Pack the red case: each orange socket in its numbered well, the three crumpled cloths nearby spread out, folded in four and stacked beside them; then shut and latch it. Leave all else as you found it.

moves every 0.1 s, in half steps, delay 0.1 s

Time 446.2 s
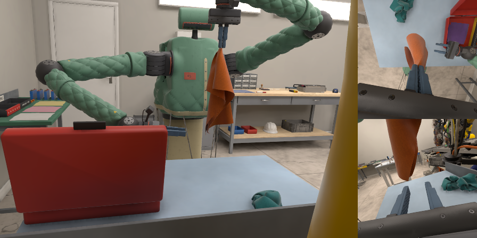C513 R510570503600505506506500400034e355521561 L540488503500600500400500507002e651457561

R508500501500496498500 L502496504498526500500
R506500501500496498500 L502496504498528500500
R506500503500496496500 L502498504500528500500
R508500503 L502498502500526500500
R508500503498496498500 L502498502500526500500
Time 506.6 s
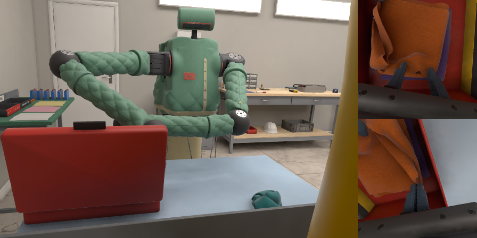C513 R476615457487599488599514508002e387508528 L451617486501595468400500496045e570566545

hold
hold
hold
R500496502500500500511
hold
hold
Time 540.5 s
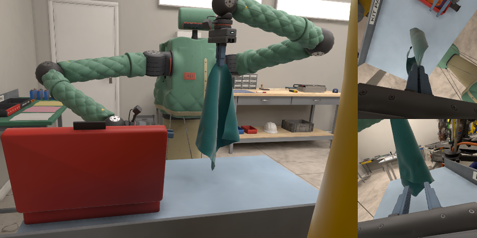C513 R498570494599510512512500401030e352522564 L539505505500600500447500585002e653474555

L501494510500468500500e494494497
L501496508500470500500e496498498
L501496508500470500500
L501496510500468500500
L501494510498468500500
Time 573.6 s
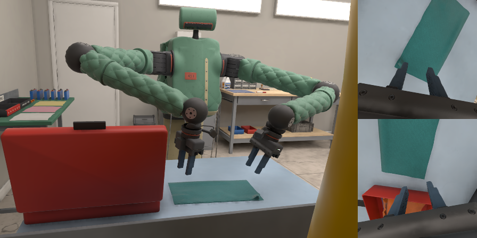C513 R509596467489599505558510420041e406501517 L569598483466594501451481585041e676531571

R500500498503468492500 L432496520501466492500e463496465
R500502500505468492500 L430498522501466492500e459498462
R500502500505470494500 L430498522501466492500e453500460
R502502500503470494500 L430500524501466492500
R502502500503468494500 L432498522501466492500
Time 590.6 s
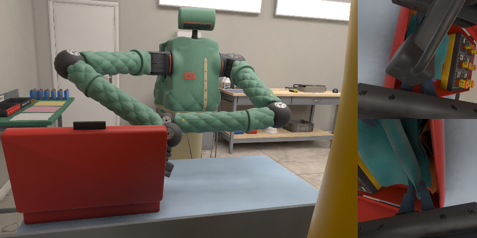C513 R475612458462587468587545519014e393507524 L470607488462577448417447482014e614555543

R513466513e513488491 L512472519e502500500
R515464513 L514470519e512486497
R515462515500500502500 L518468524e516482497
R515458515 L524462526e520482500
R517454516 L527458533e528484502
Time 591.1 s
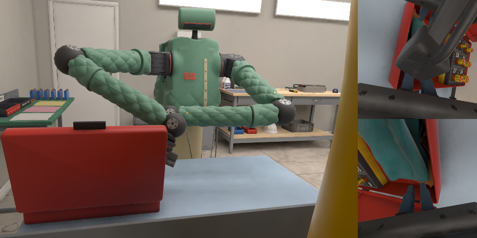C513 R479602461462587469587545519014e394502524 L474599493462577449417447481014e619551543

R519452518 L531454535e532484505
R519450518 L533454535e534484505
R517454516 L533458533e532482505
R515462515 L527464531e526486504
R511470509 L520472522e518490504
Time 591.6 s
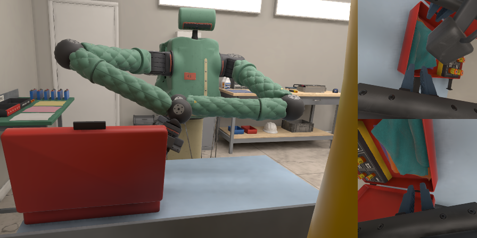C513 R483591465461587469587545519014e394497524 L483588501462577449417447481014e628546545

R507480507 L511482515e510492501
L507490507e504496500
hold
hold
hold
R502496504502500496539 L500498504500500498538
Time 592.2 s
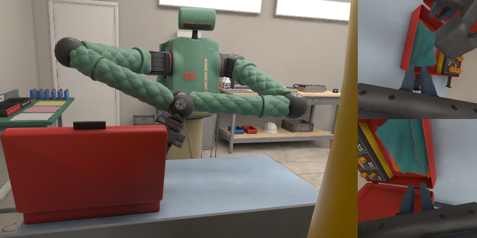C513 R484589465461587469587545519014e394496524 L484586503462577449417447481014e630544545

R499496506505500492500 L498498502503500492500
R495498508507500487500 L492500499503500484500
R495500510510500481500 L488502499504500478500
R493502509512500475500 L488502499506500472500
R495500512514500473500 L488502499507500468500
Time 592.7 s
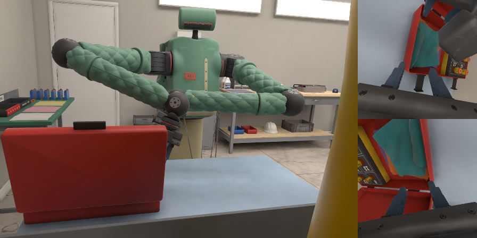C513 R483590467475594477593530522053e386499529 L482587502475584452410462480052e621538540

R495500512514500473500 L488502497507500466500e430454472
R497500512515500471500 L490502497507500466500e428458476
R497500512515500471500 L490502497507500466500e428466480
R495498512515500471500 L488502499509500467500e423466481
R493502511514500473500 L488504497509500469500
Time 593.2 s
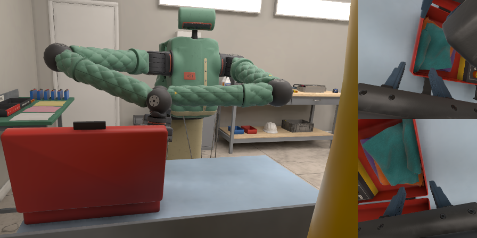C513 R481590469498599489597505524053e375503537 L479588501500591458403490478052e602526533

R491506511514500473500 L486508495507500466500
R491512509515500471500 L485516493507500466500
R489518509515500471500e478524520 L483522490507502466500
R487520509515500471500 L483524488507500468500
R487520509515500471500 L483524488507500468500
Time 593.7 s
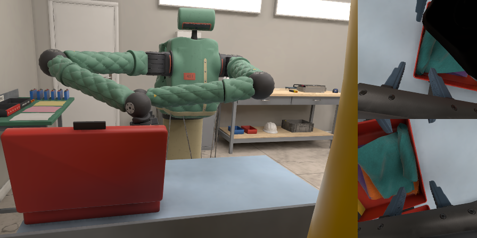C513 R478595471527596504594473523053e367509545 L474594498531588465405525479052e580522532

R487518507514500475500 L483522490507500470500
R489514507512500479500 L487518493504500474500
R493508505507500485500 L492512495504500482500
R497504506505500490500 L496504498503500490500e457504506
R500500504503500494500 L500500500500500496500
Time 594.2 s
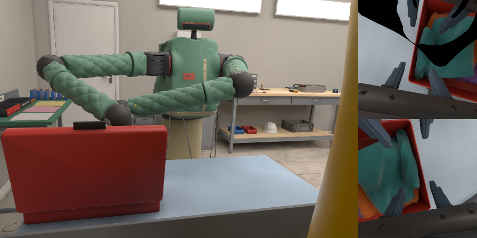C513 R475599472542590513588456519053e363514549 L470599495548582469412544481052e565522533

hold
hold
R502496502
hold
hold
R502500504500500504490 L500502504500500502482
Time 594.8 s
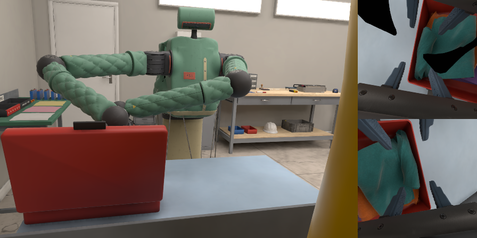C513 R474599472544589513587454519053e363514550 L470599495549582469413545481052e564522533

R502506504499500506500 L500506504500500504500
R500514504499500510500 L502512502499500510500
R497520506497500516500 L502518502501498514500
R497524506496498518500 L500526502501498516500
R498524504497498516500 L500528502499500516500
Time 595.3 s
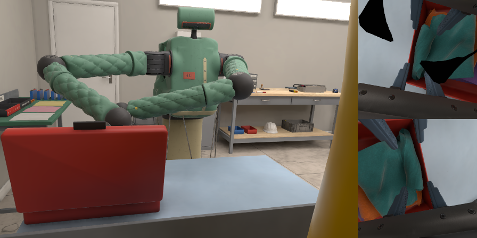C513 R474604473535593512591463520043e365514547 L470603495542585470410538480034e569526533

R498526504499500512500 L500526502499500512500
R500526504499500510500 L500524504499500508500
R500524504 L500522504499500506500e496520504
R502522504498500504500 L502522502e496518504
R502520502 L502518502500500502500e492516503
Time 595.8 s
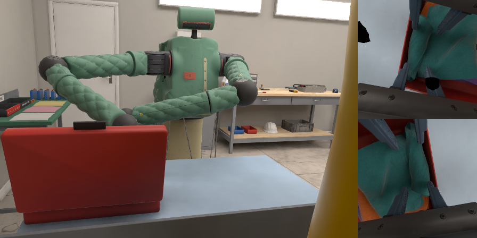C513 R473611473527596511593471521043e368515544 L469611495535589469407530480034e571531533

R502516502500500504500 L502516504500500502500
R502510502 L502510504498500502500
R502506502 L502506502
L502500502500500502500
hold
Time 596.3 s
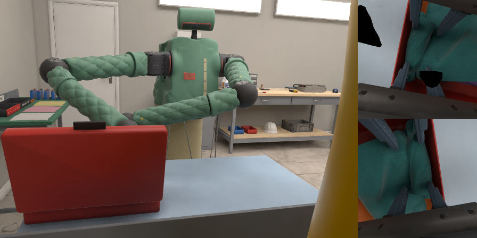C513 R473615473525596511594473521043e369517543 L470615495534589468406528480034e572533534

hold
hold
R502498502
R502500500500500502500 L502498502
R502502500500500504500e515502485 L502500502500500502500
R504502500498500504500e515500485 L502500504
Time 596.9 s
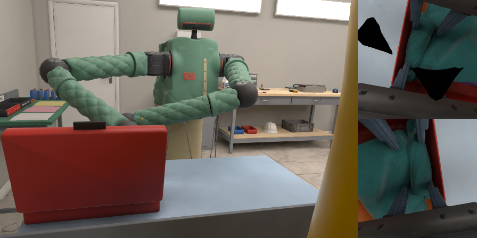C513 R473616472525596511594474521043e370516543 L469615495533589469406528480034e572533534

R504500498 L504498504500500502500
R502498500500500502500 L502498504
L502498502498498502500
hold
L502498502500500500500
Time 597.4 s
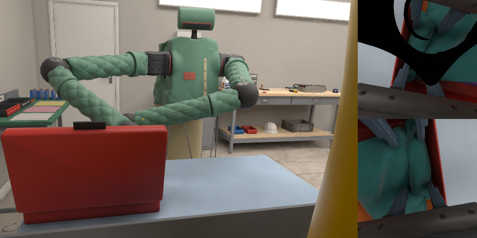C513 R474617472523597511595475521043e371516542 L470616495532589468406526479034e573533534

hold
hold
R502496502500500502460 L502496502500500500490
R502498502500500502460 L502496502500500500490
R502498502498500500464 L502496502500500502490
L500496502500500502490
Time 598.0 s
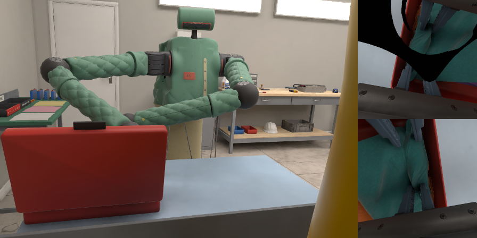C513 R474617472522597510595476521003e371516542 L470616495531590469406526479024e573534534

R500496502500500500500 L500496504500500500490
R502496502 L502498504500500500493
L502498502500500500486
hold
hold
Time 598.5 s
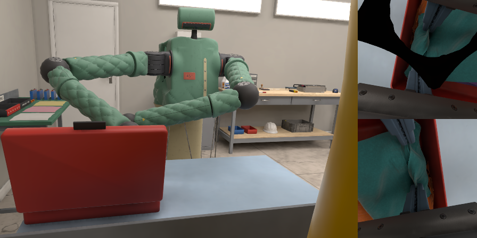C513 R474617472523597510595476521003e371516542 L470616495531590469406526479001e573534534

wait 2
R500492502 L502494502
R500488502500500502500 L500490502498500502500
R498484500497502506500 L498482500497500506500
R498478500497502508500 L498476498497500508500
R498472500497500508500 L498472498497500510500
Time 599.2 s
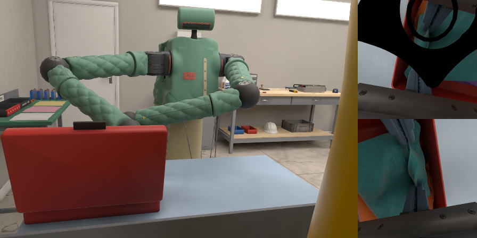C513 R473613471519598509596480520003e371514542 L469612494528590467405522479001e575533533

R496470498497500508500 L496472498497500510500
R496472498497500508500 L496472498497500508500
R496476498497500508500 L498476498499500508500
R498482500497500506500 L498482498499500506500
R500486500 L500486500500500504500e496498500
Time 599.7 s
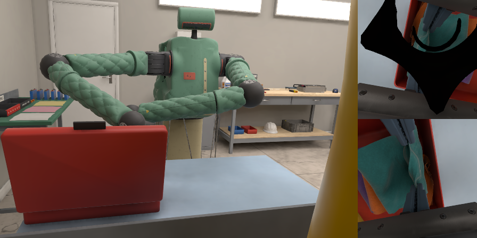C513 R472608470513599507597486521003e371512541 L468607493522592466403515479001e579532533

hold
R500494502500500502500
hold
hold
hold
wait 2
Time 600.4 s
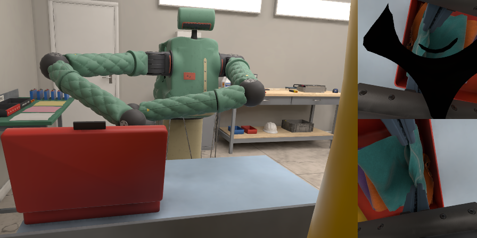C513 R472607470513599507597486521003e371511541 L468607493521592466403514479001e579530533

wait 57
R502490502 L500490500498500502500
R502482500498502504500 L500482500498500504500
R500470498495502506500 L498470498499500506500
R498462496495500508500e511484489 L498460496499500508500
R497452494495500510500 L497450494497500510500
R497446492495500510500 L497446492497500512500
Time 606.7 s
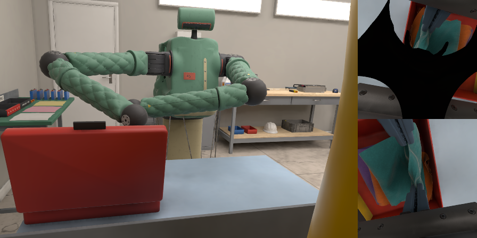C513 R471601469508600504597491521003e371507541 L467600492517592465403509479001e582528532

R497446492495500510500 L495446490497500512500e508488499
R495448492495500512500 L491446489497500512500e504486498
R489450491495500514500 L487448489497500512500e498486498
R485450489495500514500 L485450489497500514500
R481452486495500516500 L481450486497500516500
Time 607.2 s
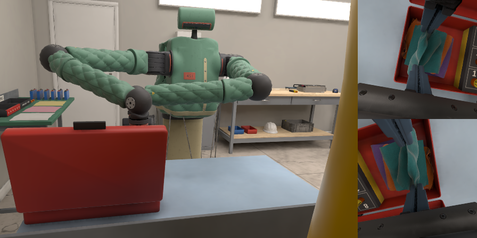C513 R469588466498600499598502521003e372501541 L464586488506593463402498479001e585523532

R479456484492500517500 L477452484496500518500
R477458484492500517500e515480487 L473454484496500518500
R475458484494500518500e517476487 L471456483494500518500
R479470488495500514500e513490489 L477468488495500514500
R490486497497500508500e511500491
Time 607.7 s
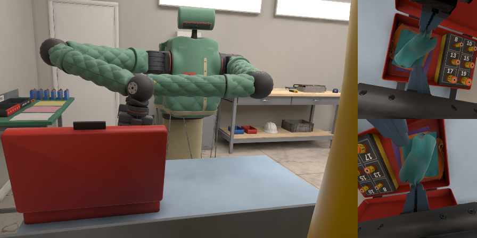C513 R462577461483598493596518520003e373496540 L457574483491591459404481479000e586522532

Re509504491 L498492502
hold
hold
hold
R502496502
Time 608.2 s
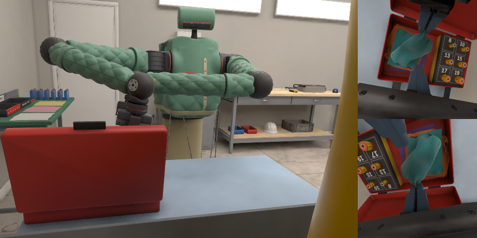C513 R461576460482598493596520520003e373496540 L456574483491591459404481479000e586522532

hold
R502496504
hold
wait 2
L504496504500500500530
R502492502 L509494509500504498500
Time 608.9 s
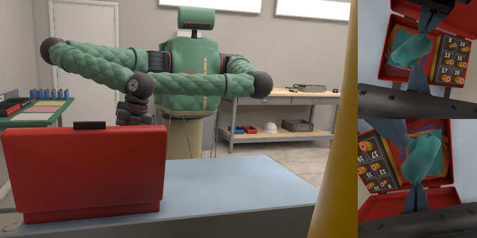C513 R461576461482598493596519520003e373496540 L457574483491591459404481479000e586522532

R502486504498502500500 L519492514502508498500
R503474506 L534488523502514496500
R503466508496502498500 L549484532505520492500
R505458510496502498500 L563480540505524490500e552486503
R503456510496504498500 L564480544507528489500e558484505
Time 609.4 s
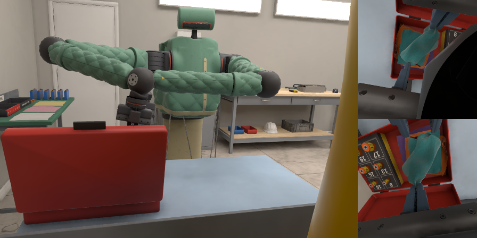C513 R462570462483598491597518518003e371494542 L467571490490592463401486493030e597519532

R501456508496504498500 L566480544507528489500e558488507
R501458508496504496500 L568480544507528489500e559488509
R503456508496504496500 L568480544507528489500e555482509
R503454508494504497500 L569478542507530489500
R503454510494504497500e500492502 L571482538505530490500
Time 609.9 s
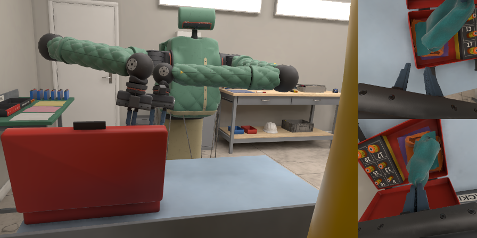C513 R462559463486598487598516514003e368492545 L485567501491595471402496520030e615513535

R505448510496504498500 L569482532503530494500
R507446513496504498500 L572488526498530498500
R507446513496504498500 L572494520496530502500
R509442513496504498500 L573494514493532505500
R509442513496502498500 L573496510491532507500
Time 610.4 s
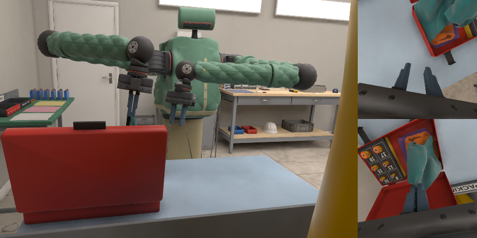C513 R464545466488598484599513510003e366488548 L505564507483595472412498548030e638513543

R509440513496502498500e504484498 L574496508489532507500e590514546
R509440513496504496500e506482499 L573496510489532507500e588512552
R509438515e506482499 L573496510491532507500e589516558
R509440515498504498500 L573498512491532507500e585522560
R509440513496504498500 L573496510489532509500e581518563
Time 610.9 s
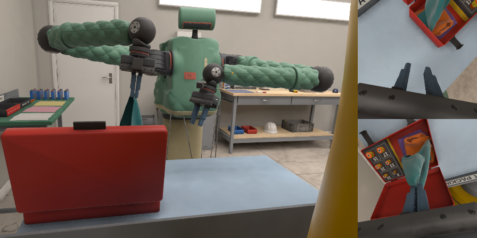C513 R466529469491598481599511507003e366483550 L525564509467590471431498572030e664516558

R511442513496504498500 L571496510491530509500
R515442515496504498500 L570498506491528511500
R523444516496504498500 L568498504491528515500
R530448519496504496500 L564498502490528519500
R532452519496504496500 L558498497492524519500
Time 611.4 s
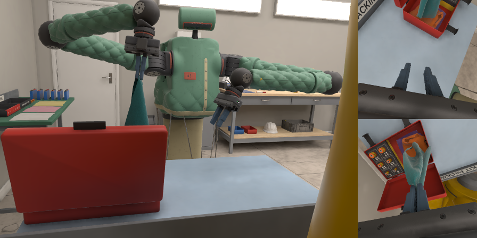C513 R471515472493597478600508503003e367478550 L543564510449582475454499589030e685522579

R521470512e515484487 L538498499495514514500
L512498501
hold
hold
hold
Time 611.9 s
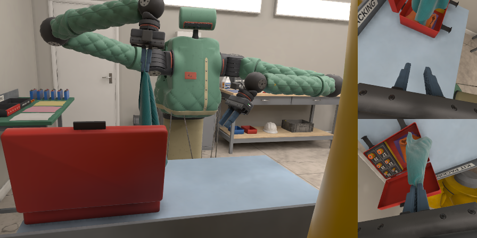C513 R473511473494597477600507502003e368476549 L548564509442578476459498591030e689524584

hold
R505494507
R505494507498500500500 L503498506
hold
hold
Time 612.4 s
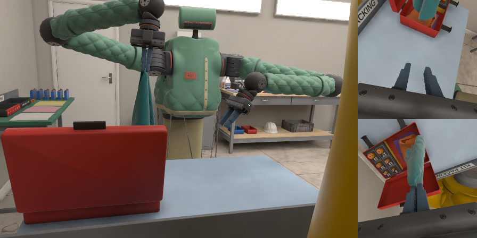C513 R473511474494597476600507502003e368476549 L548564510443578476459498591030e690524585

hold
R504494504 L504498500500502502500
R519476512498502500500 L528498500497510510500
R534458519496504498500 L552498499492520519500
R542448522496504498500 L566498498490524523500
